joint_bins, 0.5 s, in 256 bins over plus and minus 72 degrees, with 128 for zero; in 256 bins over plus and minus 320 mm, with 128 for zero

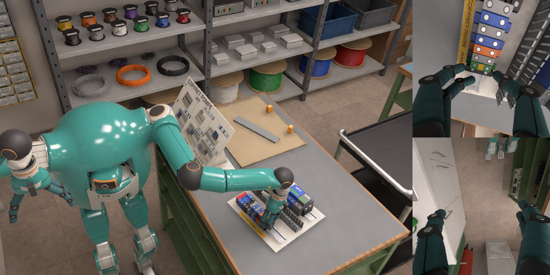R joints 140 78 -73 99 128 -116 -28, 377 -225 386, 0 0 -100, 0 100 0, 126, tips 0 -75 146, 12 74 147, -12 74 147. L joints 115 15 113 83 85 85 39, 501 482 52, 0 -2 -100, -37 93 -2, 39, tips 0 29 145, 12 -36 147, -12 -18 144. Torso joints 438. Base. Camera 1123 -131 1215, -66 35 -67, 45 89 2

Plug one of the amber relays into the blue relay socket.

128 128 128 128 128 128 128 255 128 128 128 128 128 128 128 128 128 137 140 121 130 113 135 86 84 128 127 128 128 131 128 128 125 129 128 128 128 128
